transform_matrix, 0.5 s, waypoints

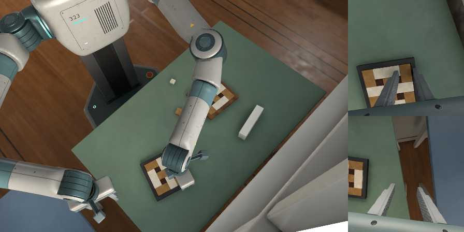R 655 -290 112, 0 0 -100, -10 -99 0, 57. L 712 -31 30, 0 0 -100, 99 -10 0, 37. Base. Camera 951 -110 1096, -40 16 -90, 54 84 -8
right matrix: 0.995 -0.101 0.000 0.655 -0.101 -0.995 0.001 -0.290 0.000 -0.001 -1.000 0.112; gripper: 0.057
left matrix: 0.101 0.995 0.002 0.712 0.995 -0.101 0.001 -0.031 0.001 0.002 -1.000 0.030; gripper: 0.037
base: 0.000 0.000 0.000

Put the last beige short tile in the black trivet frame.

right matrix: 0.995 -0.102 0.001 0.655 -0.102 -0.995 0.000 -0.290 0.001 0.000 -1.000 0.112
left matrix: 0.101 0.995 0.003 0.706 0.995 -0.101 0.000 0.006 0.001 0.003 -1.000 0.062
